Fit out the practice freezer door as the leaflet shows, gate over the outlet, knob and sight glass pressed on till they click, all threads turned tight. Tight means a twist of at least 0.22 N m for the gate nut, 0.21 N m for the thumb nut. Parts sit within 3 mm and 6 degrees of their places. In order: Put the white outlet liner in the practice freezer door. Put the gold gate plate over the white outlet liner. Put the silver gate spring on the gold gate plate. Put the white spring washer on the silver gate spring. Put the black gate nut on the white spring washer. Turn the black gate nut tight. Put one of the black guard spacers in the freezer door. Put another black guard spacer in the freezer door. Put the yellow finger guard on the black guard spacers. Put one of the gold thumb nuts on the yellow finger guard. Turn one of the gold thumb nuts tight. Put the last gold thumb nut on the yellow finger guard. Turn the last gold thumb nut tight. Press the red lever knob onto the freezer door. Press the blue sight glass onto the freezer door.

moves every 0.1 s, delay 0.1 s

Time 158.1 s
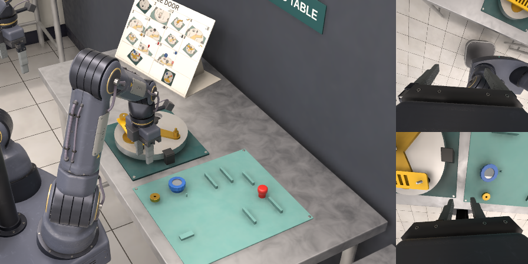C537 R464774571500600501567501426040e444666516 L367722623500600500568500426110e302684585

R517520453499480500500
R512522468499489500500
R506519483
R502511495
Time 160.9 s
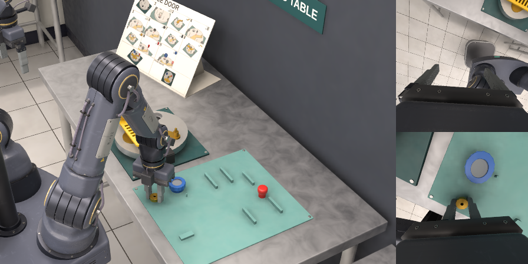C537 R470795554500600500590500456027e453669517 L367722622500600500568500426110e302684585

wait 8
R500492499500490500500
R500483500500479500500
R499474504501463500500
R497470508500451500500
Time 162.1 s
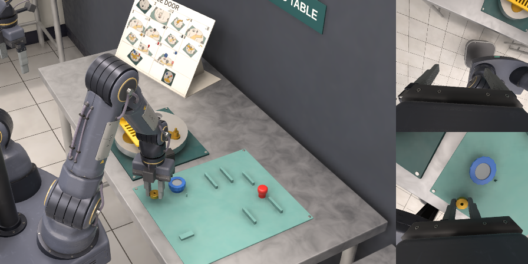C537 R470791554500600500597500475027e453669514 L367722622500600500568500426110e302684585

R495471514500445500500
R494474520500442500500
R493479524500443500500
R493482527500443500500
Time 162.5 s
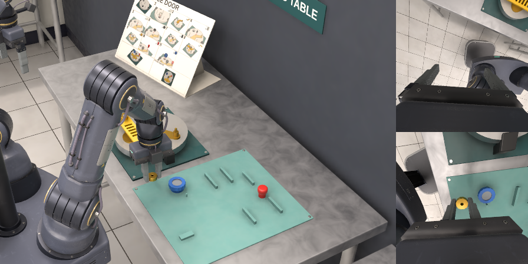C537 R468778562500600500579500561027e454668505 L367722622500600500568500426110e302684585

R492486529500443500500
R491489531500441500500
R491491532501442500500e507505519
R491492531501443500500e507506519
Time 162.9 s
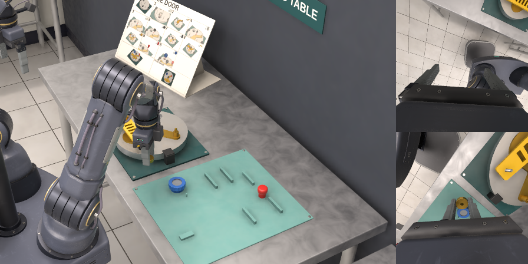C537 R466774574500600499518501598027e457669510 L367722622500600500568500426110e302684585

R491491531500443500500
R491491531500442500500
R491491532500442500500
R491492532501443500500
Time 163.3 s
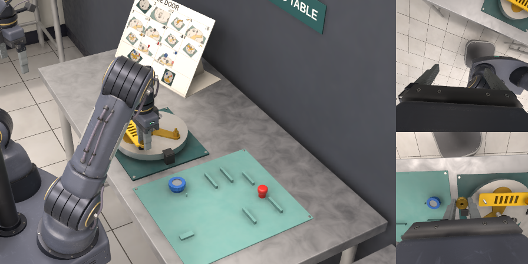C537 R462770589501600499432501573027e462674520 L367722623500600500568500426110e302684585

R491496532501452501500
R491500530500463501500
R494505520500481500500
R496508510
